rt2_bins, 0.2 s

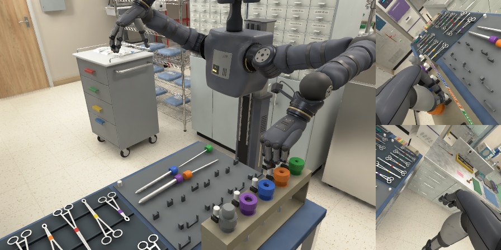R 538 3 394, 0 0 -100, 100 0 0, 96, tips 15 -12 123, 21 106 124, 4 106 125, -13 107 122, -28 104 102. L 425 559 163, 2 1 -100, -100 4 -2, 0, tips 15 -41 124, 17 -51 125, 7 -44 66, -10 -40 59, -21 -40 54. Base. Camera 924 926 590, -49 -74 -46, -83 56 -3

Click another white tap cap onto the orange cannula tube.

0 128 128 128 128 128 128 0 128 128 128 128 128 128 128 128 128 128 128 128 128 128 128 128 128 128 128 128 128 255 128 128 128 128 128 128 128 128 127 128 127 127 128 128 127 128 128 128
